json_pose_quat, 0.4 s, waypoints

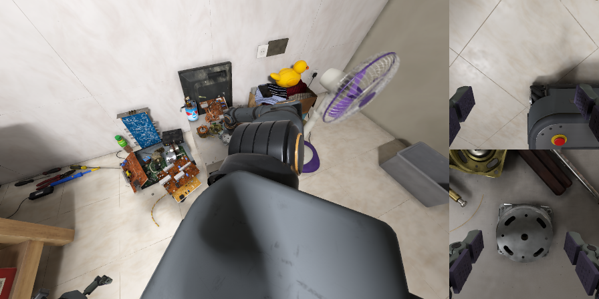R 300 -651 44, 14 -17 -98, -78 -63 0, 90. L 423 216 92, 0 0 -100, 0 -100 0, 106. Camera 80 -68 787, 22 -53 -82, -92 -39 0
{"right": {"position": [0.300, -0.651, 0.044], "rotation": [0.046, 0.896, -0.430, 0.098], "gripper": 0.090}, "left": {"position": [0.423, 0.216, 0.092], "rotation": [0.001, -1.000, 0.000, 0.001], "gripper": 0.106}}

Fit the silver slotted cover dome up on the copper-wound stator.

{"right": {"position": [0.300, -0.650, 0.016], "rotation": [0.049, 0.885, -0.453, 0.096]}}
